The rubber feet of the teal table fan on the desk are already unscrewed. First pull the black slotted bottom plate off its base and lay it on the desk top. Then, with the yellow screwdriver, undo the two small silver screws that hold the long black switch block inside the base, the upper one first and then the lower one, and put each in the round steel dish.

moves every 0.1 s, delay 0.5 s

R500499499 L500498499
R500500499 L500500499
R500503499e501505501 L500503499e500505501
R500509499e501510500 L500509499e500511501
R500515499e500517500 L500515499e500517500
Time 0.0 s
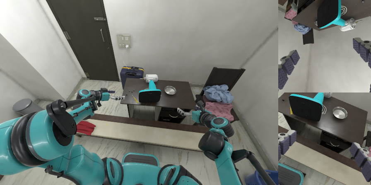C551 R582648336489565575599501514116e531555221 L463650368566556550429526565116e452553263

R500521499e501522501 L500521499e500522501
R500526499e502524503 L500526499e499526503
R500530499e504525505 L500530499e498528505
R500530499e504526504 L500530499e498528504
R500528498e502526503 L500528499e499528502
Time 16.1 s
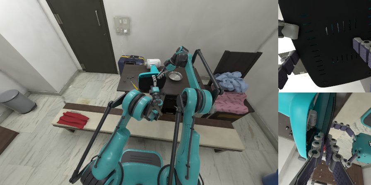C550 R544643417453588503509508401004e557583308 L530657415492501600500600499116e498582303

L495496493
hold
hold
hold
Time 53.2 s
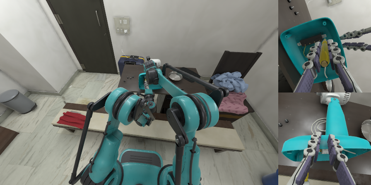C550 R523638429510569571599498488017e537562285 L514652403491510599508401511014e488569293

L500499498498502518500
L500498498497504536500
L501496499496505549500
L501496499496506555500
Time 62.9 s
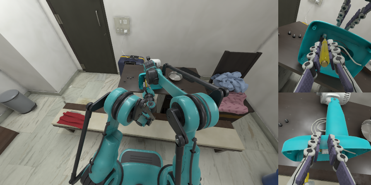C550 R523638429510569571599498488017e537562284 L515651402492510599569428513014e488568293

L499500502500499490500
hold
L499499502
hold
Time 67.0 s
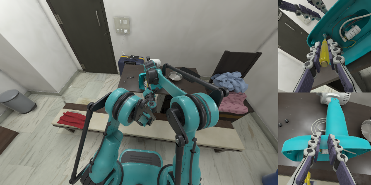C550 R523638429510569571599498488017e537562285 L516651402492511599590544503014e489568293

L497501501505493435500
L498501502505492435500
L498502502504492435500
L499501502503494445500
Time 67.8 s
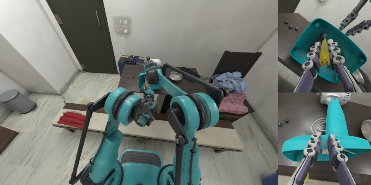C550 R523638429510569571599498488017e537562284 L515652402492510599552416513014e488569293

hold
hold
L499499500
L499499498499500502500
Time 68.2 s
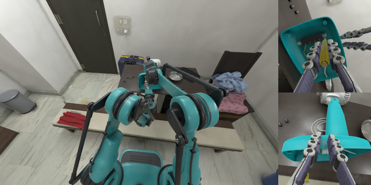C550 R523638429510569571599498488017e537562285 L515652402492510599508401511014e489569294

L500498498498502519500
L500497498497504539500
L501496499496506555500
L501496499495507561500
L502496500495507564500
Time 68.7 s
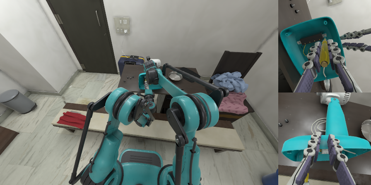C550 R523638429510569571599498488017e537562285 L515652402492510599506401511014e489569294

L502497500495507564500
L503497500495507565500
L503497500495507564500
L503498499495507564500
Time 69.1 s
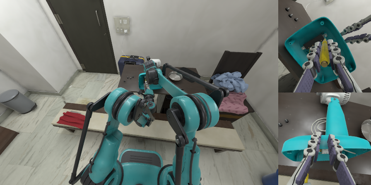C550 R523638428511570571599498488017e537562284 L515652401492511599548413513014e488568292

L502499499495507564500
L502499499495507565500
L502499500495507565500
L502500500495507565500
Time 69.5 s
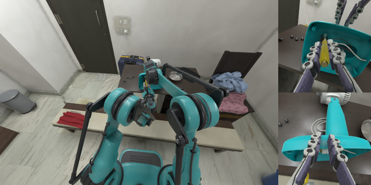C550 R523638428511570571599498488017e537562284 L515651402492511599591460512014e488568292

L502501500495507564500
L502501499495507564500
L501501499495507564500
L500501499495507565500
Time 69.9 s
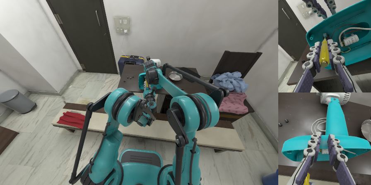C550 R523638428511570571599498488017e537562284 L516651402491511599595532505014e489568292

L500501499495507561500
L500500501496505544500
L500500502498503521500
L499498502501499489500
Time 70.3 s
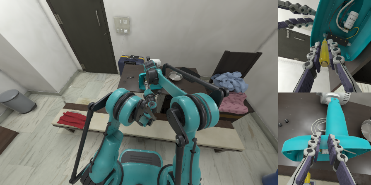C550 R523638428511570571599498488017e537562284 L517652402491511599548587495014e489569292

L499497502503496463500
L499496502505494446500
L499496502505493438500
L498496502506492435500
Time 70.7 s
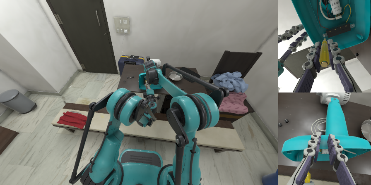C550 R523638428511570571599498488017e537562284 L517652402491511599482598488014e490569293

L498496502506492434500
L497497501506492434500
L496497501505492434500
L496498501505493434500
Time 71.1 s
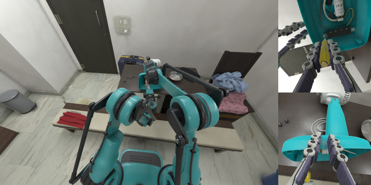C550 R523638429510569571599498488017e537562284 L517652402492511599508599489014e489569293

L496498501505492434500
L496499501505492434500
L496499501505492434500
L496500501505492434500
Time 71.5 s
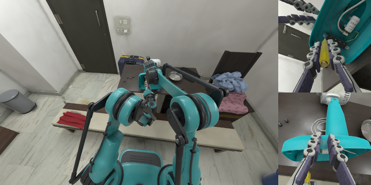C550 R523638429510569571599498488017e537562284 L517651402492511599579561500014e489569293

L497501501505492434500
L497501501505492434500
L498501502505493434500
L498501502505493434500
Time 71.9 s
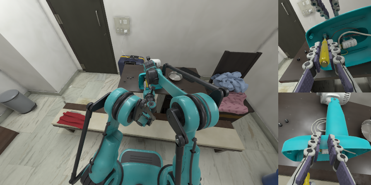C550 R523638429510569571599498488017e537562284 L516651402492511599600502508014e488568292

L498502502504493437500
L499501502503495454500
hold
hold
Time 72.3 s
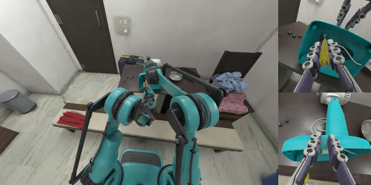C550 R523638429510569571599498488017e537562284 L515651402492510599567427513014e488569293

L499500502500499496500
hold
hold
hold
